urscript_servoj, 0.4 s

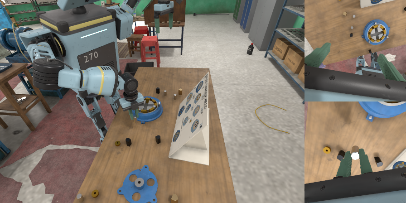R joints 102 23 -115 94 -87 66 -88, 451 -107 137, 0 0 -100, 39 92 0, 19. L joints -12 143 37 104 138 -82 38, 382 265 481, 0 0 -100, 0 -100 0, 110. Torso joints 515. Base. Camera 971 -531 745, -53 58 -62, 77 63 -6
servoj([1.7887, 0.4092, -2.0120, 1.6416, -1.5225, 1.1598, -1.5344]) # right
rq_move(212) # right
servoj([-0.2179, 2.4939, 0.6395, 1.8168, 2.4087, -1.4390, 0.6601]) # left
rq_move(0) # left
set_torso([0.515])
set_base([0.000, 0.000, 0.0000])

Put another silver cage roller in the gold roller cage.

servoj([1.7491, 0.1513, -1.9714, 1.5430, -1.5122, 1.1783, -1.3697]) # right
rq_move(255) # right
servoj([-0.2239, 2.4940, 0.6382, 1.8161, 2.4082, -1.4364, 0.6587]) # left
set_base([0.000, 0.000, 0.0002])
